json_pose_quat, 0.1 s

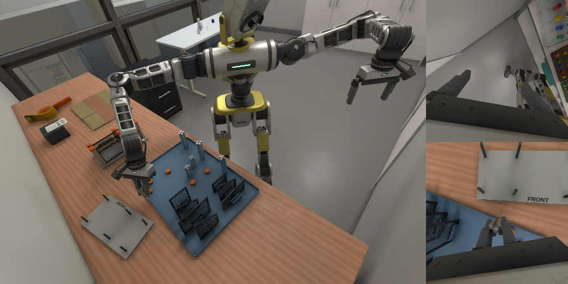R 499 -432 903, 33 -9 -94, -26 -97 0, 19. L 300 431 1069, 0 0 -100, 0 -100 0, 110. Base. Camera 923 -84 1551, -71 -8 -70, 2 99 -13
{"right": {"position": [0.499, -0.432, 0.903], "rotation": [0.021, 0.976, -0.129, 0.173], "gripper": 0.019}, "left": {"position": [0.300, 0.431, 1.069], "rotation": [0.000, -1.000, -0.001, 0.000], "gripper": 0.110}, "base": [0.000, 0.000, 0.000]}

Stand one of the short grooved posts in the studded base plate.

{"right": {"position": [0.525, -0.468, 0.921], "rotation": [0.038, 0.964, -0.197, 0.172], "gripper": 0.000}}
